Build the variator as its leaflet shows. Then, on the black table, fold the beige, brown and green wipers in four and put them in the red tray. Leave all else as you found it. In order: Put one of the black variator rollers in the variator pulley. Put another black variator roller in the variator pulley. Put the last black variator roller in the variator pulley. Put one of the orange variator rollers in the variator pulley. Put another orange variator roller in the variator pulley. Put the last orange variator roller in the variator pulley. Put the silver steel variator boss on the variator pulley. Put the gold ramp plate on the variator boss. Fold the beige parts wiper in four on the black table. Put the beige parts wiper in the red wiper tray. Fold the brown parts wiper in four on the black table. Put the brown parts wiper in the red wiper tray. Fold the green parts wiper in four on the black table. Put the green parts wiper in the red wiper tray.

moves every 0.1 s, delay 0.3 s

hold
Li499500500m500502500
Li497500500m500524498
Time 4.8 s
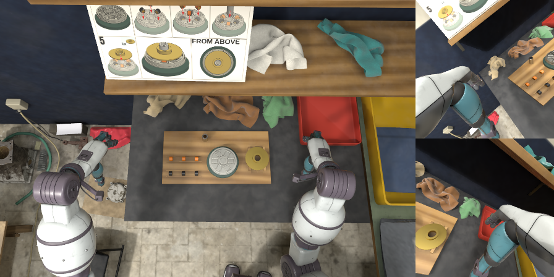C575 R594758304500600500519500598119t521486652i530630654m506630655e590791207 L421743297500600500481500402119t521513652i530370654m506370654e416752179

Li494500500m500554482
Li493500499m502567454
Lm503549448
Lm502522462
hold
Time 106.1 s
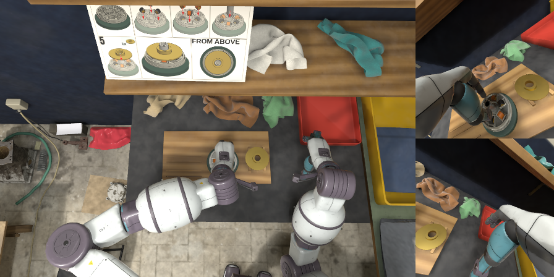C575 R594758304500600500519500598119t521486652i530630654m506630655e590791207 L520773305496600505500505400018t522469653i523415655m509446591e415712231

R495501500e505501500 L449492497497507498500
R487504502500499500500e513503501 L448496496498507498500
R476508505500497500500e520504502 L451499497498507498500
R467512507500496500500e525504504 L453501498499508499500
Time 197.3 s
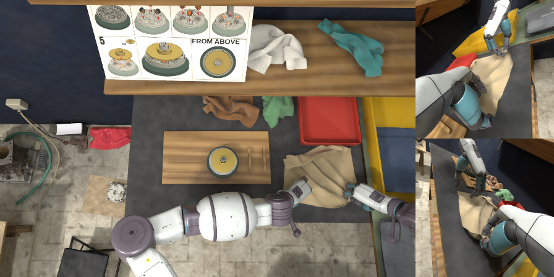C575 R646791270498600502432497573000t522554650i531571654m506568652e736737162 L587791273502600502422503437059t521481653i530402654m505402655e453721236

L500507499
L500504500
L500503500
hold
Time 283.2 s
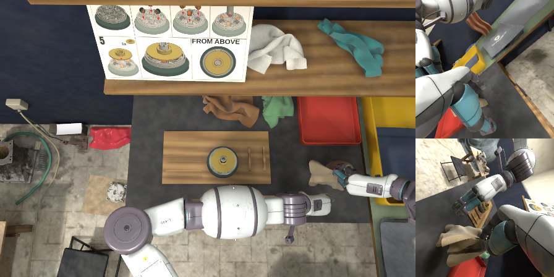C575 R622743289500582557400504494000t521552651i530570654m506570653e725729191 L593767265500598521400501496086t521495653i530389654m506389654e455699243

hold
hold
hold
hold
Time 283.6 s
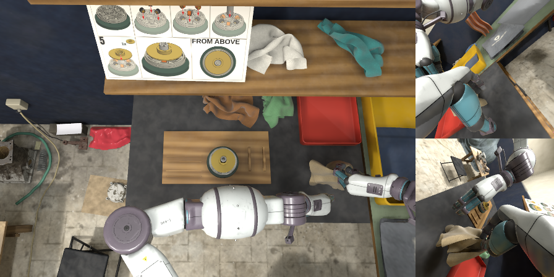C575 R622743289500582557400504494000t521552651i530570654m506570653e725729191 L593767265500598521400501496086t521495653i530389654m506389654e455699243

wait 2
R500499500500503501500 L499499500498497499500t501498500i500502500m500501500
R500497500499506501500 L498498500496494499500t501495500i500506500m500504500
R500496500497510501500 L496496501494491498500t500494500i500506500m500505500
R499495501496513502500e500495504 L495495501492489497500t500495500i500506500m500505500e493498495
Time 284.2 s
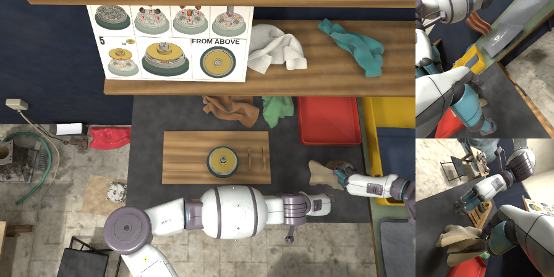C575 R622743289500582557400504494000t521552651i530570654m506570653e725729191 L593767265500598521400501496086t521495653i530389654m506389654e455699243

R499495501496515502500 L494496502491487496500t500495500i500504500m500505500e493498494
R500494501496516502500 L494496502491487496500t500499500m500501500
R500494501496516502500 L495497501491487497500t500493500i499506500m500502500
R500495501496515502500 L495497501491487497500t500499500i500501500m500502500
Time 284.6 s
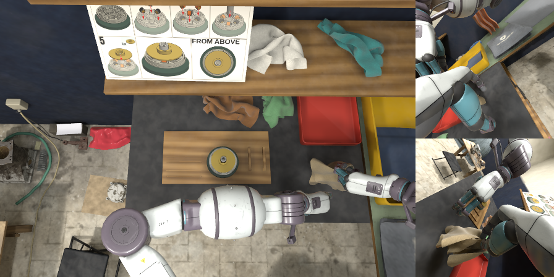C575 R622742289505584554400502507000t521552651i530570654m506570653e725729192 L592766265501599513401503485075t521490653i530395654m506393654e453700241

R500495501496515502500 L495496502491487497500t500496500i500503500
R500496501496515502500 L494496502491487496500t500502500i500498500
R500496501496516502500 L495497502491487496500t500501500
R500496501496515502500 L495498502491487496500i500498500
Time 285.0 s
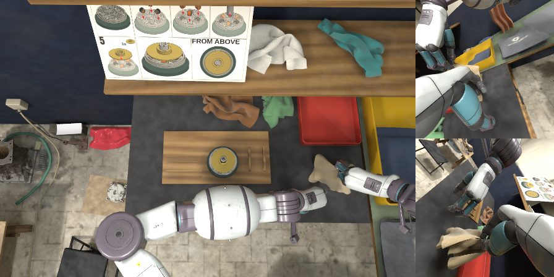C575 R622740289515588546405500530000t521552651i530570654m506570653e723728195 L589764265505600499407504464066t522485653i530400654m506397654e449700238

R500496501497515502500 L495497502491487497500
R501498502497515502500 L495497502491487497500t500498500i500502500m500502500
R500499501497516503500 L496498501492487496500i500501500m500501500
R500499501497516503500 L496498502494488496500t500494500i500504500m500502500
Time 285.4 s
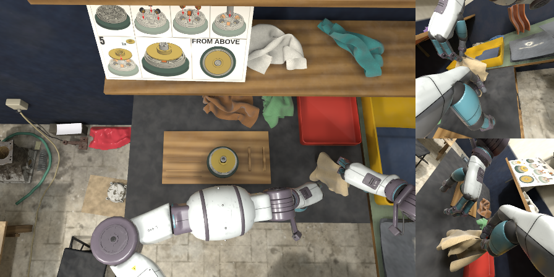C575 R622738289520590538412499548000t521552651i530570654m506570653e721728197 L588763265511599489414504449067t521486653i530399654m506397654e447701236

R500499501497515504500 L495498501495489495500t500498500i500501500m500502500e491500491
R501499501498515504500 L496498501497489494500t500497500i500503500
R501499501499515504500 L496499500497489494500t500501500i500500501
R501499500499515505500 L496498501498489495500m500501500
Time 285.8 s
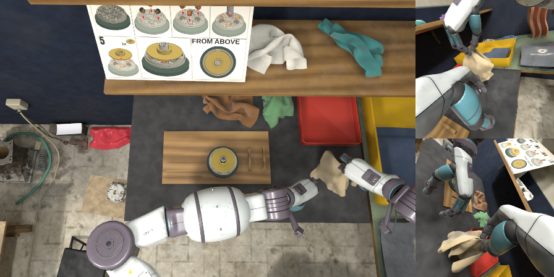C575 R623738290523593529425498566000t521552651i530570654m506570653e719729200 L586762266518596481425501434064t522484653i530400654m506398654e444703233

R501499501499515505500 L496498502497489495500i500499500
R501500501499516505500 L496498502498489494500
R501500501499516504500e494502506 L496499501498489494500
R500500500498515504500 L496499501498489494500
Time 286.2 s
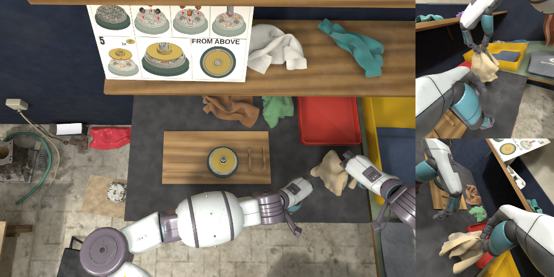C575 R623737290522595522440496580000t520552651i530570654m506570653e716731202 L585761266529594480436503423061t522482653i530401655m506400654e440703229

R500499501498515504500 L497499502497489494500
R501499501499516505500 L497499503497489494500
R502499501499516505500 L497500502497489494500
R501500500499515505500 L497499502498489494500
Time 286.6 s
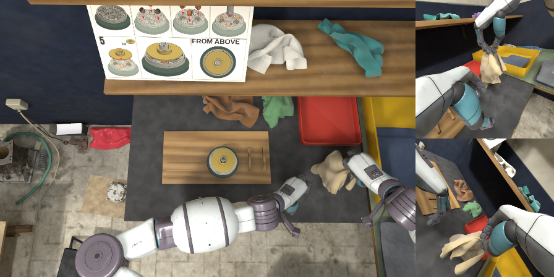C575 R624737290520597515460494591000t521552651i530570654m506570653e714732204 L584760267539590482449505414061t522483653i530401655m506401654e437706225

R501500501498515504500 L497499502498489495500
R501500501498515504500 L497499502497489495500e496504494
R501499501499516504500 L498499503497489494500
R501500500499516505500 L498500503498489494500
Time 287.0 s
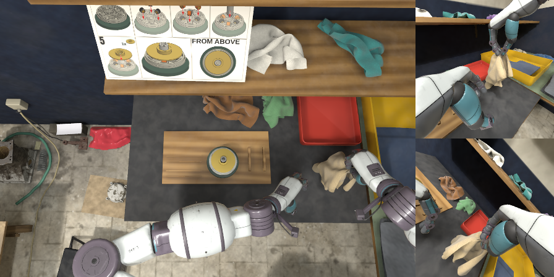C575 R624737290515598509481493598000t521552651i530570654m506569653e711734206 L583760268549586486463506407061t522483653i530401655m506401654e435709221

R501500500499515505500 L498501503498489494500
R501499501499515504500 L498499503498489495500
R501500501498515504500e492500507 L498500503497489495500
R501501500498515504500e497493507 L499500503497490494500
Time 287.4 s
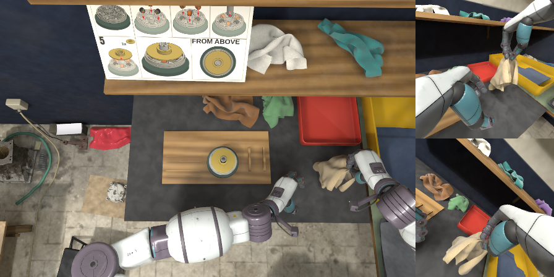C575 R624737290508600504506495600000t521552651i530570654m506569653e706737209 L582759269558581492480504402061t522483653i530401655m506401654e433712218

R501500500499513504500e501490505 L499501503498491495500
R501499500499509503500e501489505 L500500502499494497500
R500499500499506502500e503490503 L500499501499496498500
Re504490502
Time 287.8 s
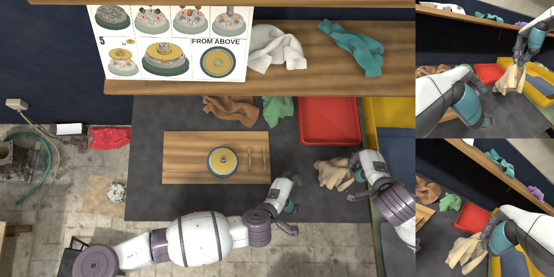C575 R624737290503600501524498597000t521553651i530570654m506569653e704737211 L582759271564576497493501400061t522483653i530401655m506401654e433714217

hold
R501500500 L500500500500499500500
hold
hold
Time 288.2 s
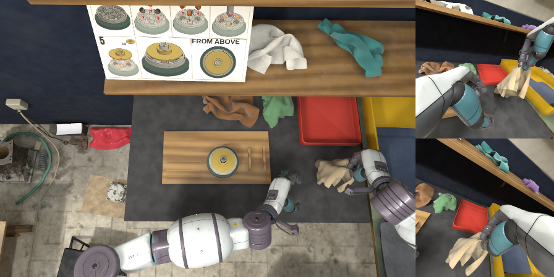C575 R624737290500600500534500594000t521553651i530570654m506569653e705733212 L582759271567574500500500400061t522483653i530401655m506401654e433716217

hold
hold
hold
R500500500500501500500
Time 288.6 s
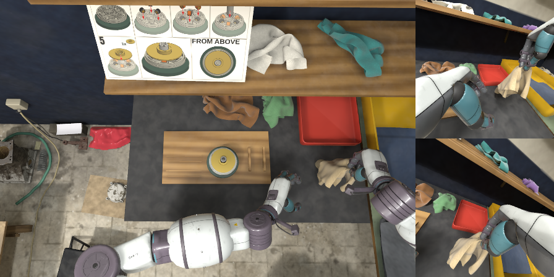C575 R624737290500600500533500594000t521553651i530570654m506569653e706732212 L582759272567574500501500400061t522483653i530401655m506401654e434716217

hold
hold
hold
hold
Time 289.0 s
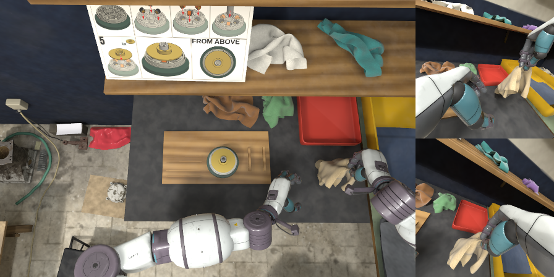C575 R624737290500600500534500594000t521553651i530570654m506569653e705732212 L582759271567574500501500400061t522483653i530401655m506401654e434716217

hold
hold
hold
L503501501500499497500t500498500i500502500m500502500
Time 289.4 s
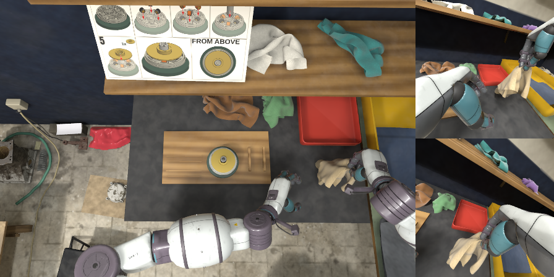C575 R624737290500600500534500594000t521553651i530570654m506569653e705732212 L582759271567574500501500400061t522483653i530401655m506401654e434716217

L506502502501498494500t500494500i500506500m500506500
L510505502501496491500t500491500i500509500m500509500
L512506503501495488500t500494500i500507500m500506500e505519498
L515507504501494486500t500495500i500503500m500501500e507523498
L515507504501494486500t500501500i500501500m500501500
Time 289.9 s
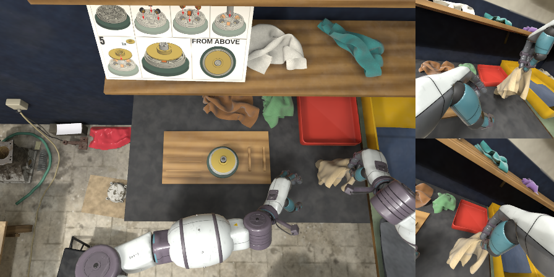C575 R624737290500600500534500594000t521553651i530570654m506569653e705732212 L583759272570572501502500400058t522481653i530403655m506403654e434718217

L515507504502494486500t500498500i500504500m500504500
L514509503502494486500t500496500i500505500m500505500
L514509503502494486500i500505500m500505500
L515509503501493486500t500495500i500504500m500505500
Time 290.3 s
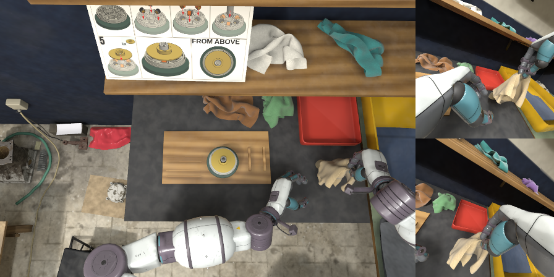C575 R624737290500600500534500594000t521553651i530570654m506569653e705732212 L589760274581558508509501400045t522474653i530409655m506408654e436726216

L515509503502493487500t500496500i500503500
L515510503503493487500t500496499m500501499
L512509502503494489500t500491498i500506499m500502499
L509507501502495492500t499500500i501500500m500499500
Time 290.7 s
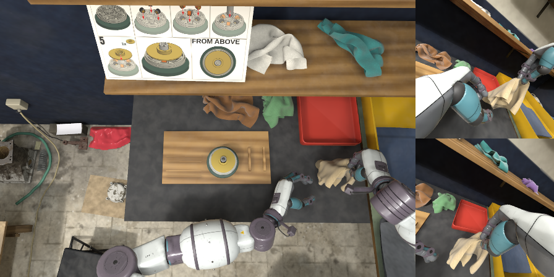C575 R624737290500600500534500594000t521553651i530570654m506569653e705732212 L596763276590540517518500402034t522470653i530416655m506415654e443744211

L505503501501497495500t500498500i500502500m500501501e510523488
L503502500501498497500t500503501i500497501m500500501e507518488
L501501500
hold
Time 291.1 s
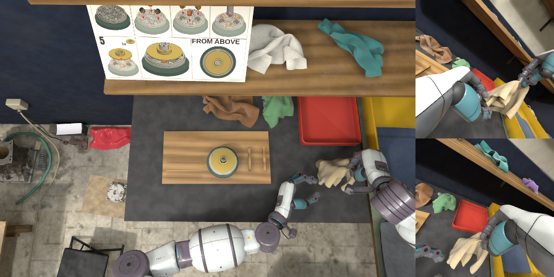C575 R624737290500600500534500594000t521553651i530570654m506569653e705732212 L600766277593528524525500403025t522464652i530420654m506417654e448755207

hold
hold
hold
L503501501
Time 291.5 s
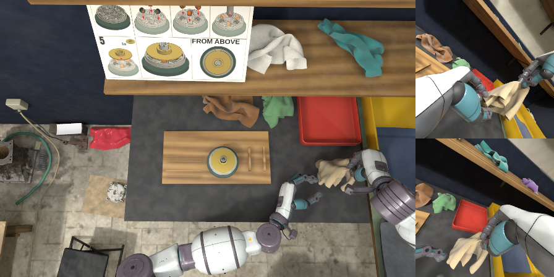C575 R624737290500600500534500594000t521553651i530570654m506569653e705732212 L601766277593526526527500404029t522467653i530417655m506417655e449759204

L506502501
L510504502
L513504503
L514505504
L515504503
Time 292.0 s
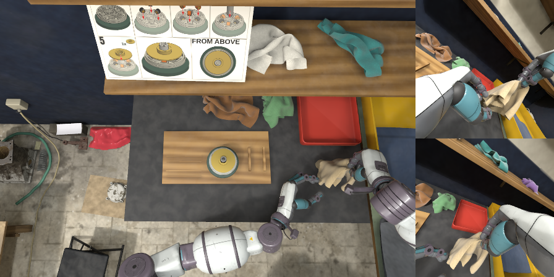C575 R624737290500600500534500594000t521553651i530570654m506569653e705732212 L603766277593526526526500404029t522467653i530417655m506417655e451760205

L514505503
L514504503
L511504503
L508502502e507502505
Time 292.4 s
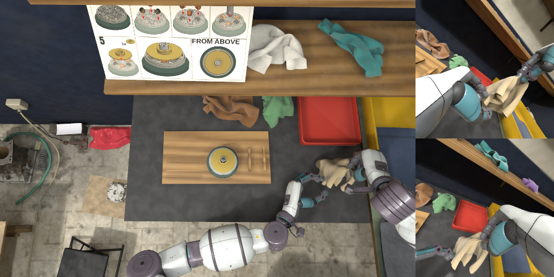C575 R624737290500600500534500594000t521553651i530570654m506569653e705732212 L608768279593526526526500404029t522467653i530417655m506417655e456764206

L504502501
L502501501
L501501500
hold
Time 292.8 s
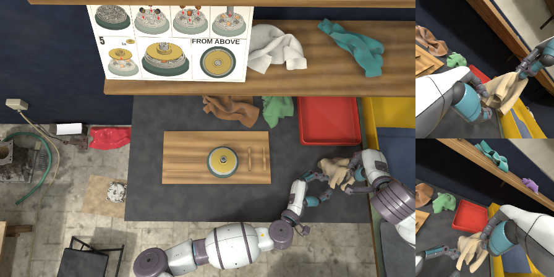C575 R624737290500600500534500594000t521553651i530570654m506569653e705732212 L612770280593526526527500404029t522467653i530417655m506417655e460767208

hold
hold
hold
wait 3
R500499500501498500500e505494499 L494499498t500502500i500499500m500499500
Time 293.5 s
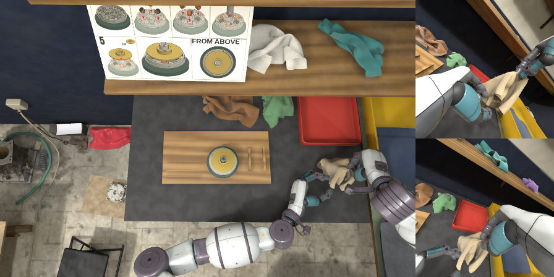C575 R624737290500600500534500594000t521553651i530570654m506569653e705732212 L613770280593526526527500404029t522467653i530417655m506417655e461767208

R500497500501496500500e509489498 L486497496t500504500i500496500m500496500
R501494499502494499500e512486497 L476496493
R500492498502493499500e513487495 L471494491
R500493498502492500500e512490494 L470495490
R501492499502492500500e510493493 L473494492t500501500e475486482
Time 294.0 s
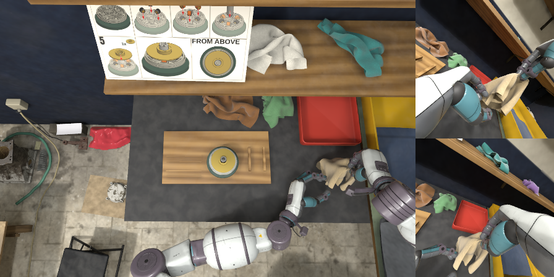C575 R625737290500600501531499595000t521553651i530570654m506569653e707730211 L609769279593526526527500404034t521469653i530415655m506414655e459766207

R501493499502491500500e509496492 L478497495500501500500t500505500i500496500m500496500e480489484
R501492499503490500500 L482496499t500507500i500494500m500494500
R501491498503489501500 L485497501500502500500
R501491498503487501500 L487496502500503500500t500503500e487490492
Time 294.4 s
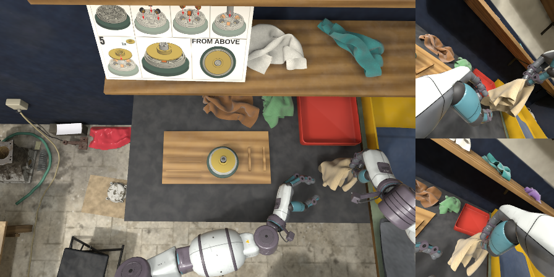C575 R625733289501600505518495598000t521553651i530570654m506569653e712725209 L597767275593526526526500404039t521472653i530412655m506412655e446759200

R502491498503486501500 L488497502500503500500e489493491
R502491498503486501500 L489497501500503500500e490493492
R502489498503486501500 L489497501500503500500e489490494
R501489498503486502500 L490496502500503499500
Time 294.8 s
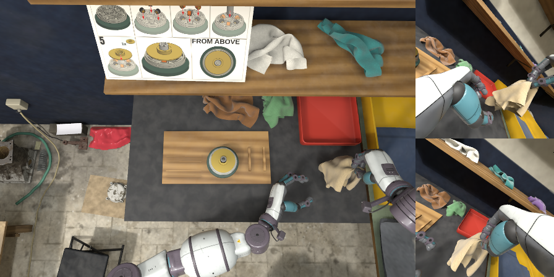C575 R625730289500600508504492600000t521553651i530570654m506569653e716724206 L592765275594526523523500403049t521477653i530407655m506407655e442755198

R501489498502486501500 L490498502500503500500
R501489498502487501500 L491498502500503500500
R501488498503487501500 L492497502500503500500
R501489498503486502500 L492498502500503500500e493493496
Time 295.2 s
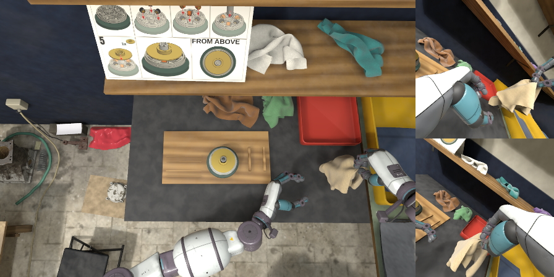C575 R625725288497599512482487598000t521553651i530570654m506569653e721723200 L587764276595526518519500402049t521477653i530407655m506407655e437750195

R501488497503486502500 L494498501500503500500e495495496
R501488497502486501500 L495499500500504500500e495496496
R502487497502486501500 L496498501500503500500
R501487498502487501500 L496499501500503500500
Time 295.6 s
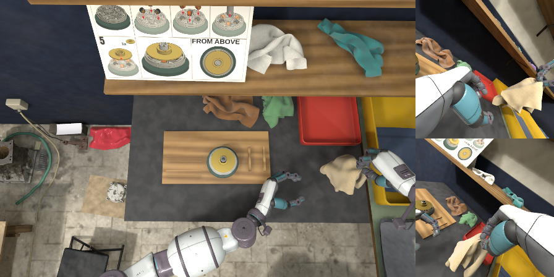C575 R625721287493599515464483592000t521553651i530569654m506569653e724722196 L584763276596526514515500401049t521477653i530407655m506407655e434747194

R501488498502489501500 L498499501500503500500
R500491498502492501500
R500495499501495501500
R500498500500497500500
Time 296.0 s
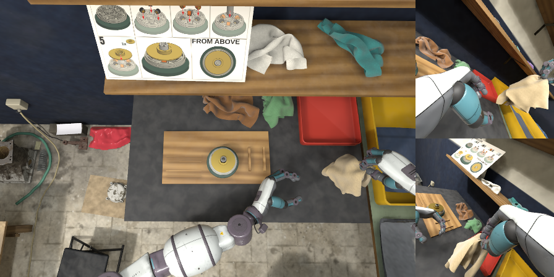C575 R626716286490598517450481584000t520553651i530569654m506569653e726721195 L583763276596526511511501401049t521477653i530407655m506407655e433745193

R501499500500498500500
hold
L500500500500501500500
hold
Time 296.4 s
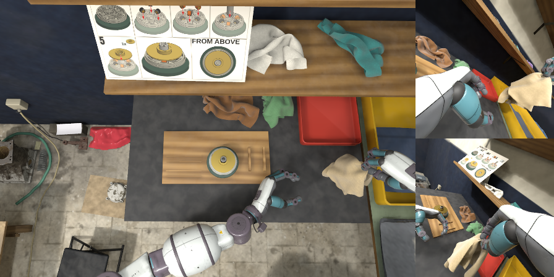C575 R626714286488598517444479580000t520553651i530569654m506569653e727720194 L583763276596526509510500400049t521477653i530407655m506407655e432744194

hold
hold
hold
hold
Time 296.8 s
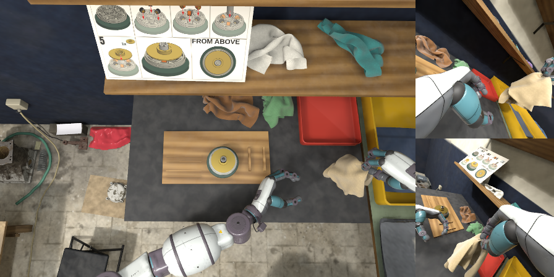C575 R626714286488598517443479580000t520553651i530569654m506569653e727720194 L583763276596526509509500400049t521477653i530407655m506407655e432744194

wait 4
R500499501500497500500 L501500502500501499500t500501500i500499500m500499500
R500499502500494500500 L502500503500503498500
R500499503500491500500 L504501505500506498500
R500499503500488500500 L506501506499507498500
R501498504500486501500e499498502 L506501508499508497500
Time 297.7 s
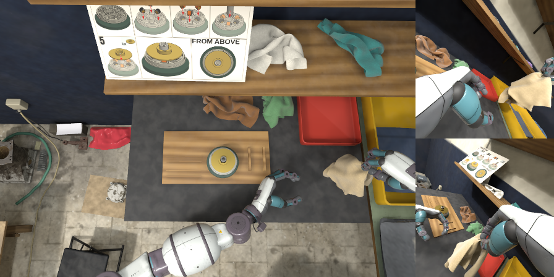C575 R626714286488598517442479579000t520553651i530569654m506569653e727720194 L583763276596525508508500400050t521477653i530407655m506407655e432744194

R501498504500485501500 L506502507499508497500
R501498504500485500500 L505502507500509497500
R500499503500486500500 L506501507500508497500
R500499504500486500500 L506501507499508497500
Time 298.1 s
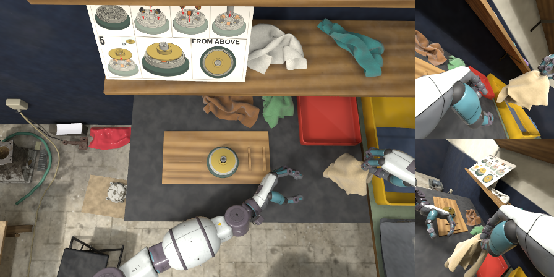C575 R626713287485598515431479569000t520553651i530569654m506569653e726720195 L585763278598522499499499400051t521478653i530406655m506406655e433743197

R500499504499486500500 L506501507499508497500
R500498504499486500500 L506502507500508497500
R500499503500486500500 L506502507500508497500
R500499503500486500500 L506502507499508497500
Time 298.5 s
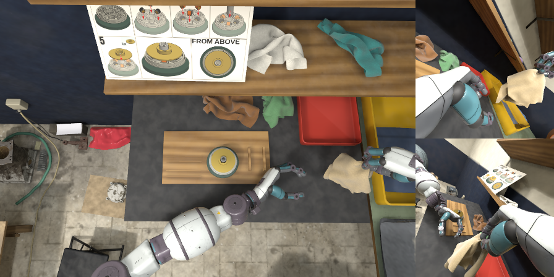C575 R626713288483598512418479554000t520553651i530569654m506569653e724720197 L588763281598518488488499401051t521478653i530406655m506406655e435741203

R500498504500485500500 L506500507499509497500
R500498504500485500500 L506501506500509497500
R500499504499486500500 L505501507500508498500
R500499503499489500500 L505502506500506498500
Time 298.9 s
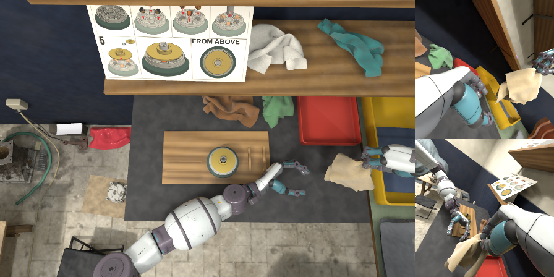C575 R626712289481598508409479536000t520553651i530569654m506569653e721721202 L590764283596513477477499403051t521478653i530406655m506406655e438740209

R500498502500492500500 L503500505500505498500
R500499501500495500500 L503501501
R500499500500497499500 L501499501500502500500
L501500500
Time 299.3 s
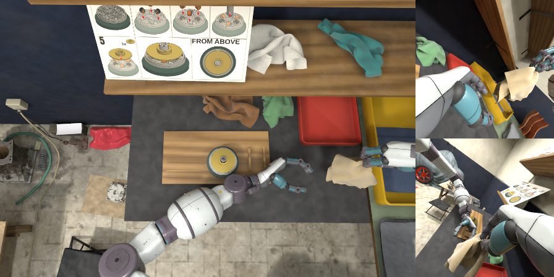C575 R626712291479598504404479517000t520553651i530569654m506569653e715721208 L593764285593509465465500406051t521478653i530406655m506406655e443739216

R500500500
hold
hold
hold
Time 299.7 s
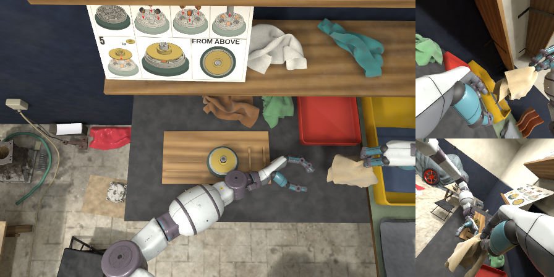C575 R626711291480598503403479513000t520553651i530569654m506569653e714720209 L593764286592509463463501407051t521478653i530406655m506406655e443738217

hold
hold
hold
hold
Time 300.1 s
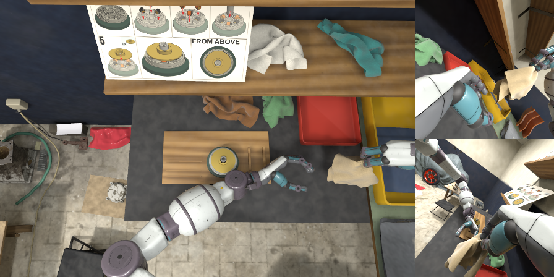C575 R626711291480598503403479514000t520553651i530569654m506569653e714720209 L593764286592509463463500407051t521478653i530406655m506406655e443738217

hold
hold
hold
hold
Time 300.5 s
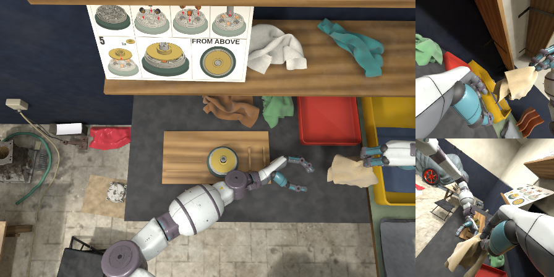C575 R626711291480598503403479514000t520553651i530569654m506569653e714720209 L593764286592509463463500407051t521478653i530406655m506406655e443738217

hold
L501499499500497500500
L501498497500494500500
L503498494500491500500
L505497494500489499500
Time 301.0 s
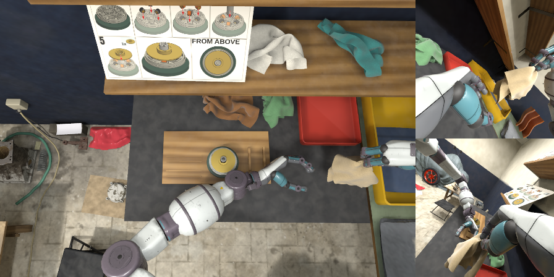C575 R626711291480598503403479514000t520553651i530569654m506569653e714720209 L593764286593509464464501407051t521478653i530406655m506406655e443739216

L509497493500488499500
L511497494500487500500
L512497494500487500500
L514498494499487499500t500499500i500501500m500501500
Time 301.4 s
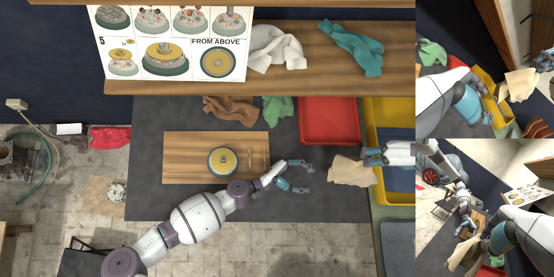C575 R626711291480598503403479514000t520553651i530569654m506569653e714720209 L595763284596508475475501403051t521478653i530406655m506406655e442743212

L516499495500487499500
L519499496500488500500
L522500499500488500500e529536488
L524499501500489499500t500499500i500503500m500502500e532534492
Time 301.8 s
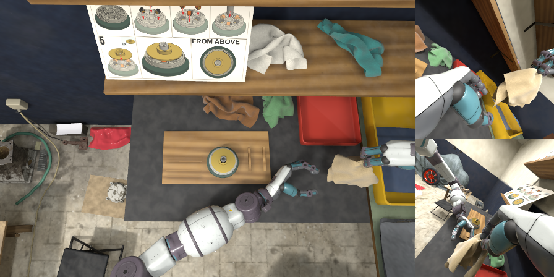C575 R626711291480598503403479514000t520553651i530569654m506569653e714720209 L601762282599509494494500400050t521477653i530407655m506406655e448760201

L521498502500492499500t500498500m500501500e528527494
L515495501500495500500t500494499i500505499m500502499e520518498
L508492501500497500500t500498500i500501500m500501500e510507501
L504494499m500501500
